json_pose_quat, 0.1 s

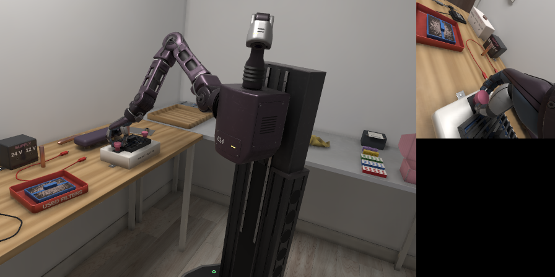R 314 -430 89, 0 0 -100, 86 -51 0, 25, tips 12 19 104, 20 56 105, 5 56 105, -8 34 55, -18 33 50. Base. Camera 708 638 543, -59 -74 -34, -80 59 11
{"arm": {"position": [0.314, -0.430, 0.089], "rotation": [0.001, 0.869, 0.496, 0.001], "gripper": 0.025, "thumb": [0.012, 0.019, 0.104], "index": [0.020, 0.056, 0.105], "middle": [0.005, 0.056, 0.105], "ring": [-0.008, 0.034, 0.055], "little": [-0.018, 0.033, 0.050]}, "base": [0.000, 0.000, 0.000]}

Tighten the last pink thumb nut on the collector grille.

{"arm": {"position": [0.314, -0.430, 0.090], "rotation": [0.001, 0.938, 0.345, 0.002], "gripper": 0.008, "thumb": [0.014, 0.034, 0.101], "index": [0.019, 0.049, 0.104], "middle": [0.005, 0.050, 0.103], "ring": [-0.008, 0.034, 0.052], "little": [-0.017, 0.033, 0.048]}}
